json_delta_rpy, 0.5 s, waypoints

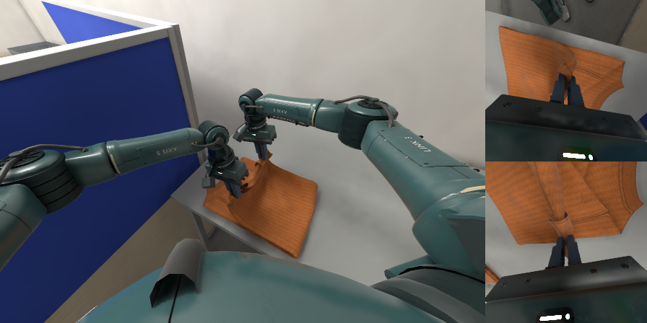R 544 -216 105, -19 -19 -96, 69 67 -27, 8. L 413 -80 103, -19 -19 -96, 69 68 -26, 8. Base. Head -15 46. Camera 107 -21 563, 67 -18 -72, -26 -97 0

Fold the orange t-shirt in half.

{"right": {"position": {"x": 10.5, "y": 10.1, "z": -22.3}, "rotation": {"roll": -0.1, "pitch": -0.2, "yaw": 0.1}, "grip": 0.05}, "left": {"position": {"x": 10.2, "y": 9.2, "z": -22.2}, "rotation": {"roll": -1.0, "pitch": 0.7, "yaw": 0.0}, "grip": 0.06}, "base": {"forward": -0.1, "left": 0.0, "turn_left": 0.0}}
